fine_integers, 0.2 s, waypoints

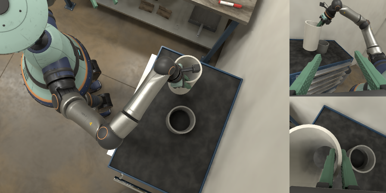R 531 -354 1220, 45 -22 -86, -39 -92 3, 12. L 333 53 1307, 8 -98 -16, -89 -14 43, 80. Camera 281 -492 2145, 7 17 -98, 93 -36 1
53097,-35373,122009,28513,-5680,7574,1220,33280,5308,130711,15690,-9028,8712,8000

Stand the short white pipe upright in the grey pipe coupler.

47367,-46079,125910,25977,-10426,6632,0,33244,5309,130729,15689,-9033,8719,8000
